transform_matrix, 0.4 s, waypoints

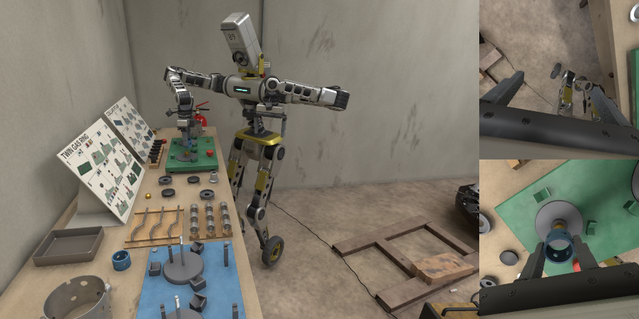R 465 -45 124, -1 0 -100, -82 -57 1, 45. L 291 309 205, 0 0 -100, 27 -96 0, 110. Base. Camera 1251 953 571, -70 -59 -40, -65 76 1
right matrix: 0.569 -0.822 -0.007 0.465 -0.822 -0.569 0.001 -0.045 -0.005 0.005 -1.000 0.124; gripper: 0.045
left matrix: 0.963 0.271 0.001 0.291 0.271 -0.963 -0.001 0.309 0.001 0.001 -1.000 0.205; gripper: 0.110
base: 0.000 0.000 0.000

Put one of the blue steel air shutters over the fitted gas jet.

right matrix: 0.569 -0.822 -0.007 0.465 -0.822 -0.569 -0.001 -0.044 -0.003 0.006 -1.000 0.125; gripper: 0.035
left matrix: 0.963 0.271 0.003 0.290 0.271 -0.963 -0.002 0.310 0.003 0.003 -1.000 0.205
base: 0.001 0.000 -0.011
